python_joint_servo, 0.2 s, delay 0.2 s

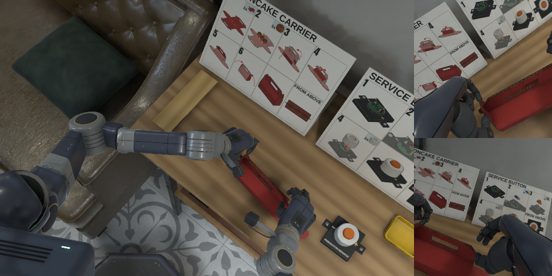R joints 54 82 -109 105 18 -35 99, 564 -130 127, 30 38 -88, 95 -4 30, 21, tips 15 29 124, 24 65 126, 7 65 125, -10 40 63, -22 40 57. L joints 26 56 -74 87 32 -71 55, 575 42 82, 0 -18 -98, -100 3 0, 18, tips 16 -23 107, 17 -68 108, 6 -45 63, -10 -43 55, -22 -42 51. Torso joints 563. Base. Camera 202 -188 1291, 26 26 -93, 73 -69 1
right.servo_j([0.947, 1.435, -1.905, 1.836, 0.317, -0.617, 1.734])
right.gripper.move(0.021)
right.move_thumb(0.015, 0.029, 0.124)
right.move_index(0.024, 0.065, 0.126)
right.move_middle(0.007, 0.065, 0.125)
right.move_ring(-0.010, 0.040, 0.063)
right.move_little(-0.022, 0.040, 0.057)
left.servo_j([0.462, 0.986, -1.290, 1.516, 0.552, -1.232, 0.965])
left.gripper.move(0.018)
left.move_thumb(0.016, -0.023, 0.107)
left.move_index(0.017, -0.068, 0.108)
left.move_middle(0.006, -0.045, 0.063)
left.move_ring(-0.010, -0.043, 0.055)
left.move_little(-0.022, -0.042, 0.051)
torso.move(0.563)
base.move(0.000, 0.000, 0.000)

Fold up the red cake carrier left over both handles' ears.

right.servo_j([0.949, 1.450, -1.906, 1.838, 0.328, -0.611, 1.737])
right.gripper.move(0.023)
right.move_thumb(0.015, 0.026, 0.125)
right.move_index(0.024, 0.068, 0.126)
right.move_middle(0.006, 0.064, 0.124)
right.move_ring(-0.010, 0.040, 0.066)
right.move_little(-0.022, 0.040, 0.058)
left.servo_j([0.461, 0.986, -1.290, 1.516, 0.551, -1.232, 0.966])
left.gripper.move(0.004)
left.move_thumb(0.016, -0.033, 0.103)
left.move_index(0.019, -0.055, 0.102)
left.move_little(-0.021, -0.041, 0.051)
